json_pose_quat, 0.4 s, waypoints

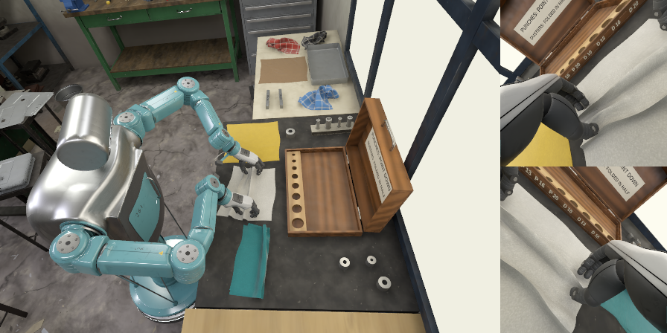R 500 42 14, 0 0 -100, 100 -6 0, 27, tips 15 27 123, 21 67 124, 4 71 125. L 515 244 15, 1 0 -100, -100 6 -1, 37, tips 15 -22 124, 21 -74 125, 4 -73 125. Base. Camera 664 -535 1005, -12 63 -77, 99 4 -12
{"right": {"position": [0.500, 0.042, 0.014], "rotation": [0.000, 0.728, 0.685, 0.003], "gripper": 0.027, "thumb": [0.015, 0.027, 0.123], "index": [0.021, 0.067, 0.124], "middle": [0.004, 0.071, 0.125]}, "left": {"position": [0.515, 0.244, 0.015], "rotation": [0.004, -0.686, 0.728, -0.005], "gripper": 0.037, "thumb": [0.015, -0.022, 0.124], "index": [0.021, -0.074, 0.125], "middle": [0.004, -0.073, 0.125]}, "base": [0.000, 0.000, 0.000]}

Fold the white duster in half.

{"right": {"position": [0.502, 0.041, 0.009], "rotation": [0.002, 0.729, 0.685, 0.004], "gripper": 0.007, "thumb": [0.016, 0.038, 0.122], "index": [0.021, 0.061, 0.124], "middle": [0.004, 0.063, 0.123]}, "left": {"position": [0.514, 0.245, 0.011], "rotation": [0.003, -0.686, 0.727, -0.004], "gripper": 0.008, "thumb": [0.016, -0.040, 0.121], "index": [0.021, -0.062, 0.123], "middle": [0.004, -0.065, 0.123]}}
